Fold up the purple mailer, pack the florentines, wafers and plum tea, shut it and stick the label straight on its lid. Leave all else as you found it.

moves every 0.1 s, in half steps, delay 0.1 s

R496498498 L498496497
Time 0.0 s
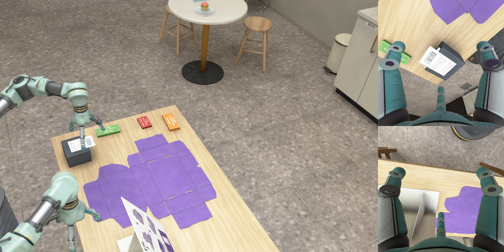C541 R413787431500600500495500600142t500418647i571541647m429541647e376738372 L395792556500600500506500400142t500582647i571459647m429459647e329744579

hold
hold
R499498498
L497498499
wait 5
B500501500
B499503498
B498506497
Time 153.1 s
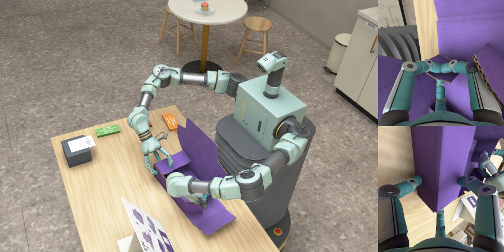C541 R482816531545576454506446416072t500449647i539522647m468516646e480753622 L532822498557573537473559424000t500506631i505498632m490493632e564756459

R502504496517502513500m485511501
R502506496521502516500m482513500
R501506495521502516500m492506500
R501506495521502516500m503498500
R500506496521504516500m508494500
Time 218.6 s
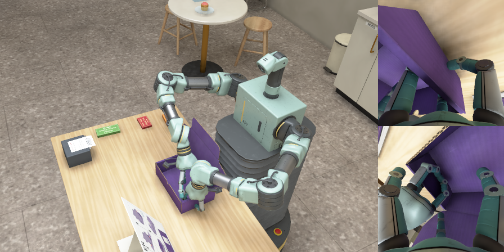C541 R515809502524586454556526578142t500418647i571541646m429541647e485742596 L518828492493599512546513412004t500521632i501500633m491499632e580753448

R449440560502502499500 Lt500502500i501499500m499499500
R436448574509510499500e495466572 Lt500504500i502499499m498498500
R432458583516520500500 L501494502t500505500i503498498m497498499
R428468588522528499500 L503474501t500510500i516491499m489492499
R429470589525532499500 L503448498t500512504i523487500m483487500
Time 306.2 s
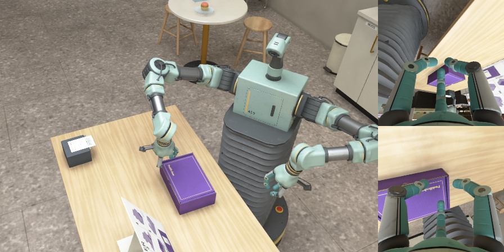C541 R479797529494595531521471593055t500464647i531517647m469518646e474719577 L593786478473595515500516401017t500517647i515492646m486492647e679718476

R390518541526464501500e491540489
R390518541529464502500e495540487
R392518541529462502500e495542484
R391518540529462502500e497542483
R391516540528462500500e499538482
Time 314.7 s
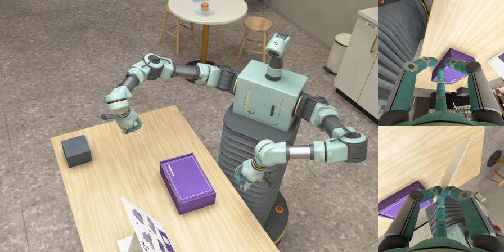C541 R453771546518591536554460574000t500493647i505505646m492505645e470720590 L564789488477595521477516404017t500517647i515492646m486492647e646717470

R557494474501546502500 L469502514500508500500
R555496475503546501500 L468500512501508502500
R555498475504546500500e497516488 L468500512499508503500
R552500474504548500500e497520490 L466500513498510501500
R552502474505548497500 L469500514498508501500
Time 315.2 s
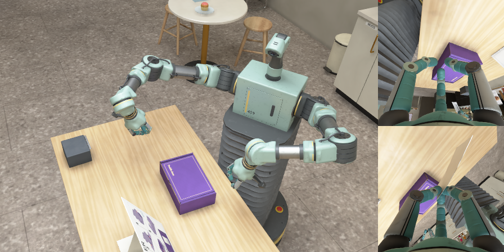C541 R465771540529591530576459550000t500493647i505505646m492505645e469722590 L556789491478595522471515406017t500517647i515492646m486492647e638718471

R550504474504548495500 L469500514500508500500
R548506475506546494500 L469500514500508500500
R548510475508546493500 L466500513500508500500
R547512473507546492500 L466500513500508500500
R545514474507546489500 L468500512500508500500
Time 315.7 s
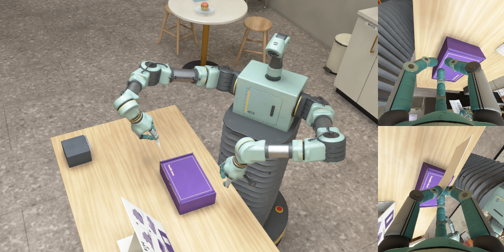C541 R475773534542588522587454519000t500493647i505505646m492505645e467730589 L548790493480595523465516408017t500517647i515492646m486492647e629719472

R543514475507546489500 L469500514500508500500
R542516476506546487500 L469500514500508500500
R539516475506546487500 L467502515501508502500
R539518475505544485500 L467502515499510503500
R537520476504544484500 L468502512498508501500
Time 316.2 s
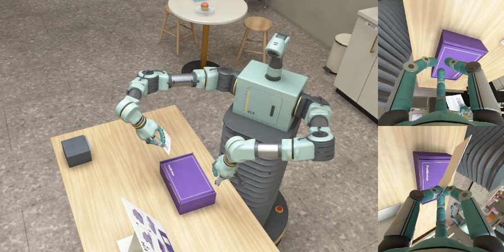C541 R484776528555583510583446488000t500493647i505505646m492505645e466741590 L541791496482595525459516410017t500517647i515492646m486492647e620720474

R535524477503544482500 L468500512498508501500
R534524478503544482500 L468500512500508500500
R533524477501544481500 L469500514500508500500
R533524477501544481500 L469500514500508500500
R529526479500544479500 L469500514500508500500
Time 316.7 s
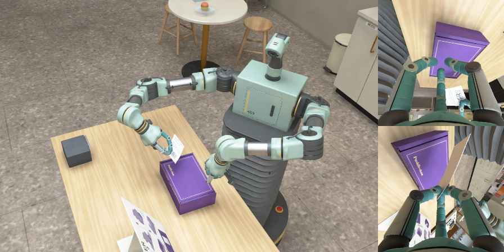C541 R491782522566574491567436462000t500493647i505505646m492505645e465755595 L533791498484595526454516413017t500517647i515492646m486492647e612721477

R529528479500542479500 L467500515501508502500
R527528480497542479500 L467500515500508500500
R526528481495542480500 L468500512500508500500
R525528483494544478500 L468500512498510501500
R523530484492542479500 L469500514498508501500
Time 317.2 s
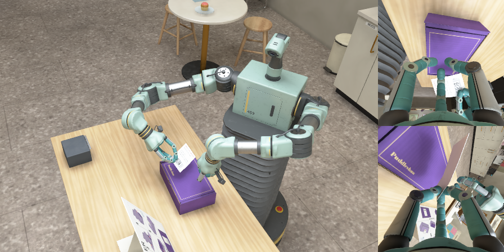C541 R496788517571563468541427446000t500493647i505505646m492505645e465767604 L525792501486595527448516416017t500517647i515492646m486492647e604723481

R519530485492542479500 L469500514499508503500
R515528487491540480500 L470500513500508500500
R511518491492528486500 L479500508
hold
hold
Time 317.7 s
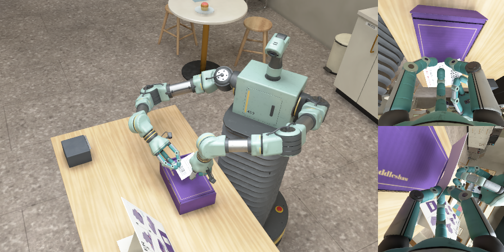C541 R499794514568552448517420442000t500493647i505505646m492505645e467776613 L519792503487595527444516419017t500517647i515492646m486492647e597725484

hold
R504496500500500500500
hold
L505496501
hold
hold
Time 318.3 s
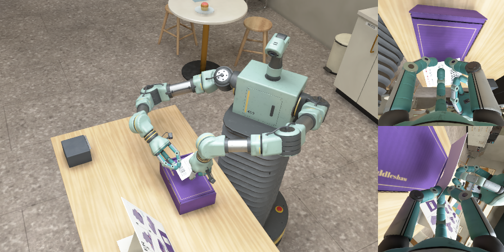C541 R499793513568552448517420443000t500493647i505505646m492505645e467776613 L519792503487595527444516419017t500517647i515492646m486492647e597725484

hold
L504498500
R503498498 L506498499 B500500499
R507498496500498500500 L510498497 B500500497
R511498491 L513498495501498502500 B501500494
R515498487500496500500 L517496490501496502500 B501499491
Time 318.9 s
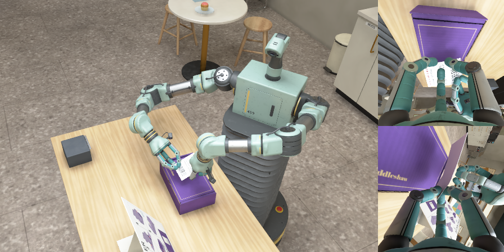C541 R499794514568552448517420443000t500493647i505505646m492505645e468776613 L520792503487595528443516419017t500517647i515492646m486492647e597725483

R520498482501496502500 L522496485500494500500 B501499489
R522498478501494502500 L525498483500494500500 B501499487
R526496478500492500500 L529498483500492500500 B501499484
R530496471500492500500 L534498478500492500500 B501499482
R531498470500490500500 L535498477500490500500 B502499480
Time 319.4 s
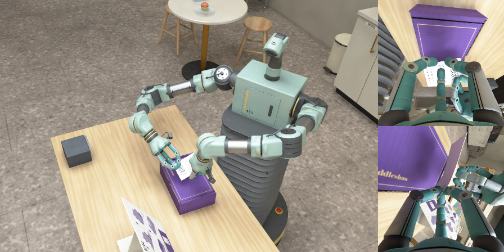C541 R499794514567552448517420442000t500493647i505505646m492505645e468777613 L519792503487595528444516419017t500517647i515492646m486492647e597724480

R534496467498490501500 L538496474500490500500e534488483 B502499479
R536496463498490501500 L541498472500490500500e539490480 B502499477
R538498462500490500500 L543498471500490500500 B502499476
R540496461500490500500 L546496471500490500500 B502498475
R540496461500488500500 L545496470500488500500 B502498475
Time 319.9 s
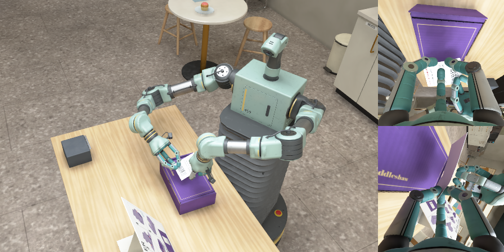C541 R499794514567552447517420442000t500493647i505505646m492505645e470779613 L519792503486595528443516419017t500517647i515492646m486492647e596722475

R539498459500488500500 L545496470500488500500 B502498474
R542498460500488500500 L547498469500488500500 B502499474
R542498457500488500500 L548500468500488500500 B502499474
R542496460500490500500 L547498469500488500500 B502499475
R540496461501490502500 L543496471500488500500 B502498476
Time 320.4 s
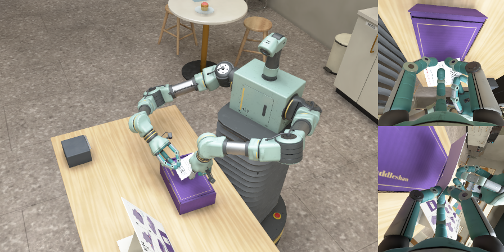C541 R499794514568552448517420442000t500493647i505505646m492505645e471779613 L519792503486595528443515419017t500517647i515492646m486492647e595721470

R535496464501490502500 L540496473500490500500 B502498477
R533496465498490501500 L539498475500490500500 B502499478
R532498468500490500500 L537498476500492500500 B502499480
R531498470500492500500 L534498476500492500500 B502499482
R528496472500492500500 L532498479500492500500 B501499484
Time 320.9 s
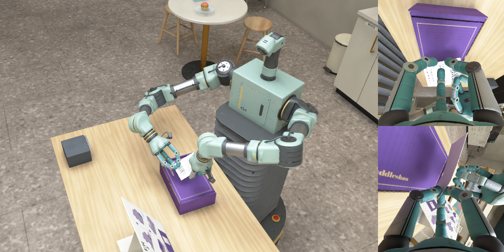C541 R499794514567552448517420442000t500493647i505505646m492505645e473779612 L519792503486595528443515419017t500517647i515492646m486492647e593720466

R524498477500494500500 L527498482 B501499485
R521496481500494500500 L524498486500494500500 B501499488
R517496486 L519496489 B501499490
R512498489 L514498492500496500500 B501500493
R508498493500498500500 L510498494 B500500496
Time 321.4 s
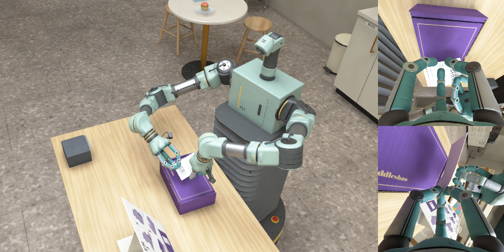C541 R498794514567552447517420442000t500493647i505505646m492505645e474779612 L519792503486595528444516419017t500517647i515492646m486492647e593720464

hold
hold
R504496502
hold
R503498501
hold
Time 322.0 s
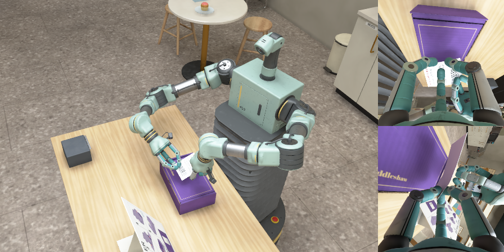C541 R499794513568552448517420442000t500493647i505505646m492505645e474779612 L520792503486595528444516419017t500517647i515492646m486492647e593720464

hold
R503512501
R503528501
R501542502 L500498500
R501544502
R500542504
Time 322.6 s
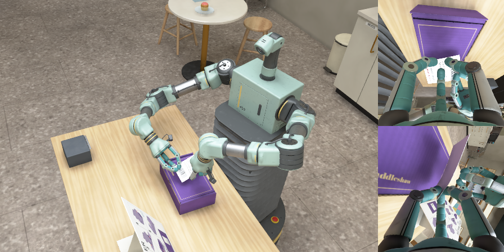C541 R499799513568552448517420442000t500493647i505505646m492505645e475781612 L520792503486595528444516419017t500517647i515492646m486492647e593720464

R501538506
R499534510
R499528510 L500498500
R500518507
hold
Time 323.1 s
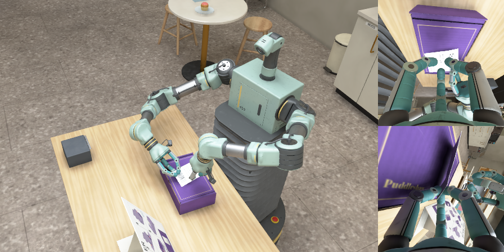C541 R498807515568552448517420442000t500493647i505505646m492505645e476785614 L519792502486595528444516419017t500517647i515492646m486492647e593720464

hold
hold
hold
hold
R501496502
L502498503
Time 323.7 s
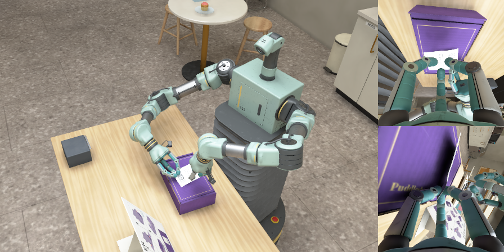C541 R498808515568552448517420442000t500493647i505505646m492505645e476785614 L519792502486595528444516419017t500517647i515492646m486492647e593720464

hold
hold
hold
R504494502500508500500
R504490502500516500500
R503490505500522500500
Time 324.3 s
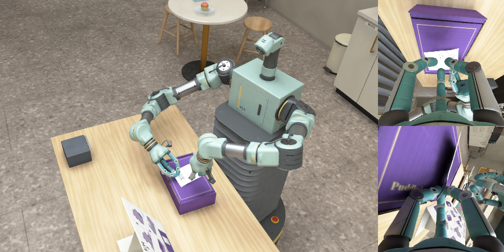C541 R498807515567552447516420442000t500493647i505505646m492505645e476786615 L519793503486595528444516419017t500517647i515492646m486492647e593720464

R502490503498522501500
R502496503500522500500
R502500503500520500500
R502504503
R504506502
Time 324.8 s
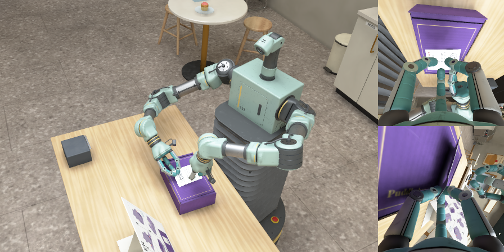C541 R498807515557552437506420440000t500493647i505505646m492505645e477788621 L519792503486595528444516419017t500517647i515492646m486492647e593720464

hold
hold
hold
hold
R502498503500504500500 L499512522496498498500
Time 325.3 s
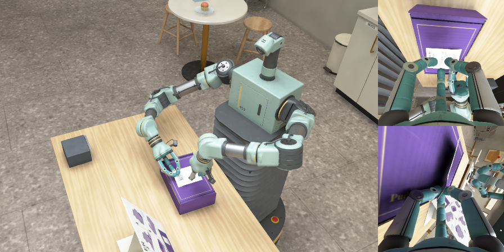C541 R498808515556552436506420440000t500493647i505505646m492505645e477789622 L519793503486595528444516419017t500517647i515492646m486492647e593720464

R502496503500506500500 L494528542494494497500
L492542562490492494500
L491544565490490494500
L493544564488490495500
R503498501 L493544560491490496500
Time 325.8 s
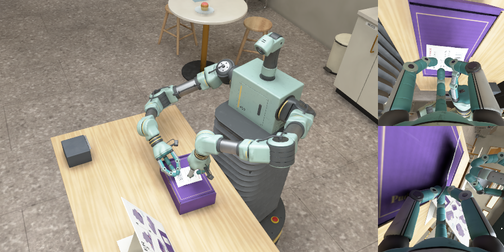C541 R498807516555552434504420440000t500493647i505505646m492505645e477789623 L517800512488597522448513415017t500517647i515492646m486492647e583721469

L496536541494494497500
L499526522
L503518505
L503516501
L504514500
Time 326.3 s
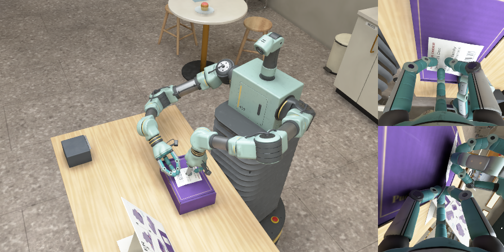C541 R498808516555552434504420440000t500493647i505505646m492505645e478789623 L516807519490598518451511413017t500517647i515492646m486492647e577723472

L503512501
L503510501
L503508501
hold
Lt500502501
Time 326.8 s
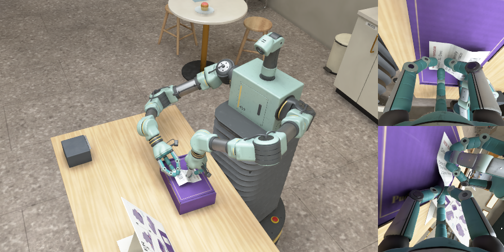C541 R498808516555552434504420440000t500493647i505504646m492505645e478789623 L516809519489598518451511413016t500516646i515492646m486492647e577724472

hold
Lt500503501
Lt500503502
Rt500510495i498495498m502495499 Lt500504502
R503496501t500503498i499498499m501498499
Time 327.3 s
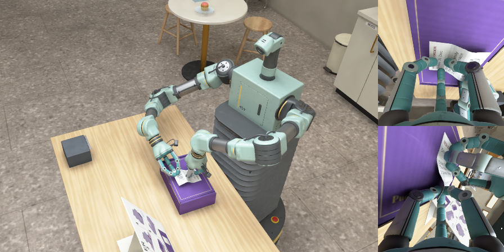C541 R498808516555552435504420440000t500493647i505505646m491505645e478789623 L516809519489598518451511413016t500515646i515492646m486492647e577724472

R503494501t500499500i501500500m499500500
R501490502t500498500i502501500m498501500 Lt500505502
R500490504t500497500i503502500m497502500
R494490510t500496500i504502500m496502500
R488492519t500489499i508504501m489505501 Lt500506502
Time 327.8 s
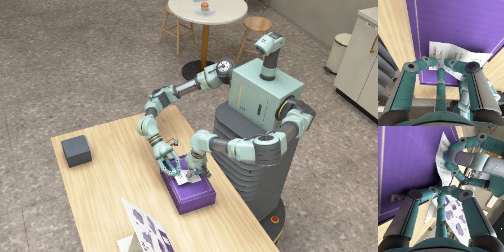C541 R498806516555552434504420440005t500490647i507506646m490507645e477789623 L516809519489598518451511413016t500516646i515492646m486492647e577724472

R479492528t500488499i508503501
R473492537t500490498m494503501
R464490546t500495499m500500501
R459486554t500499499m503499500 Lt500501501
R459478554t500501500
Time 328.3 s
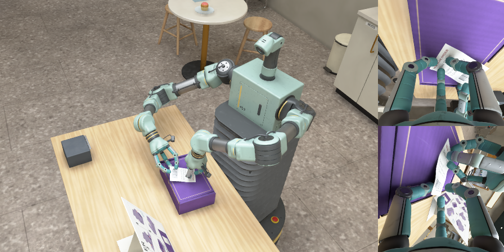C541 R491805524555552434504420440026t500476646i516509647m482510646e476786630 L516809519489598518451510413019t500520647i515492646m486492647e577724472

R465470548t500503500i501500500m502499500 Lt500500501
R478474529t500504501 L503502501500500500500
R492484514 Lt500499500
hold
Rt500501500
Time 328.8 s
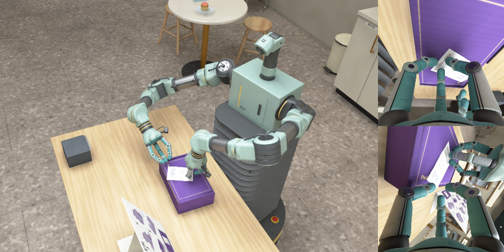C541 R486801530555552434504420440022t500480647i517509647m484510646e475783635 L516809518489598517451510413018t500518647i515492646m486492647e577724472

Rt500501500
L505500501t500499499
L508500502
L513500502
L514498501
L516498500
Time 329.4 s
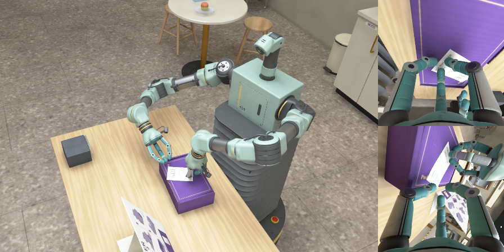C541 R486801530555552434504420440022t500481647i517509647m484510646e475783635 L517810519489598518451510413017t500517646i514492646m486492647e577724472

L512498500t500500501
Li501499501
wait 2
Lt500501500
R502498499499500503500t500496500i503502500m496502500
R499498491498492508500t500489500i510506500m490505500
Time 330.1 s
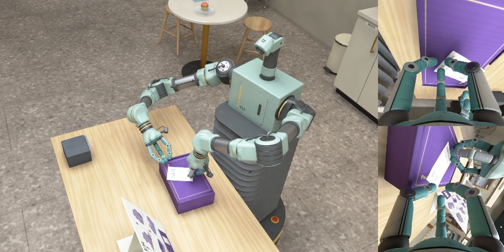C541 R486801530555552434504420440022t500481647i517509647m484510646e475783635 L518809519489598518451510413017t500517647i515492647m486492647e578724471

R494496482496482514500
R492496474497474518500m493504500
R493496472496472521500
R494496473496472521500
R494496473494474522500
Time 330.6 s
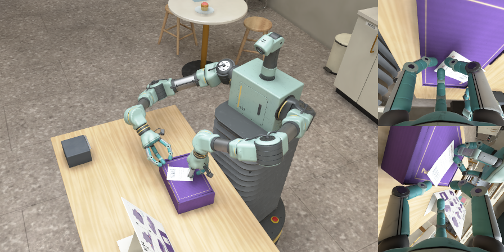C541 R485801526558556441521420444044t500470647i526515647m474515646e473779626 L518810519489598518451510413017t500517646i515491647m486492647e578724471

R493496472494472522500
R494498469493470525500
R494498466494466526500
R495502464495468524500
R505522456497478518500 Lt500501501
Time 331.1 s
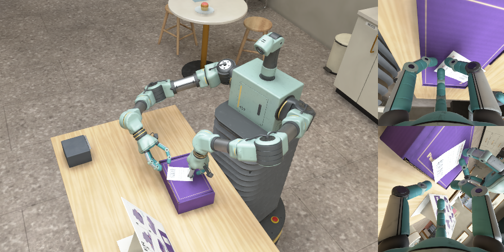C541 R482802519560565453549424457044t500470647i526515647m474515646e472772613 L518809519490598518451510413017t500517646i515491647m486492647e578724471

R516542452
R529548453
R534538462500500500500 Li502500500
R534520471
R529508479 Lt500502500
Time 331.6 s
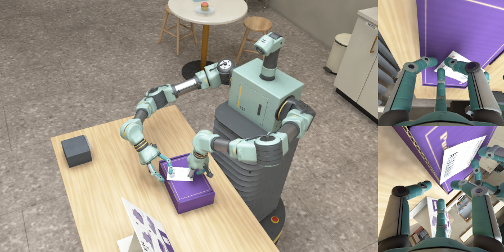C541 R486810511560567456554426460044t500470647i526515647m474515646e475775603 L518809519489598518451510413017t500517647i515491647m486492647e578724471

R521500488 Li500499500
Li499500500
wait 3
Lt500501501
hold
R501498502
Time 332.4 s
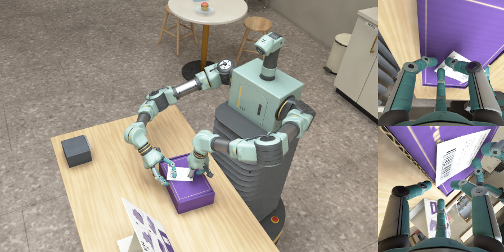C541 R489811508560567455554426460044t500470647i526515647m474515646e475776602 L518809519489598518451510413017t500517647i515491646m486492647e578724471

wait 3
R505496501
R510494501
R510490501
R508486502
R504484502
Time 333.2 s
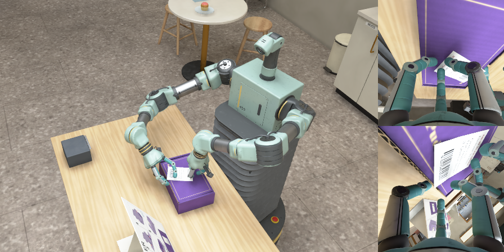C541 R490810508560567455554426460045t500470647i526515647m474515646e475776603 L518810519489598518451510413017t500517647i515491646m486492647e578724471

R503482501 Lt500502501
R503484501
R504484502
R506484503
R506484503
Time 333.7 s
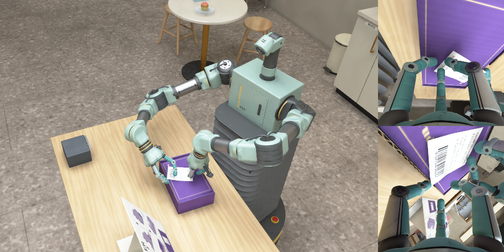C541 R490806509559567455554426460045t500469647i526515647m474515646e475774603 L518810519489598518451510413017t500517647i515491646m486492647e578724471

hold
Rt500502499
hold
hold
Rt500503499
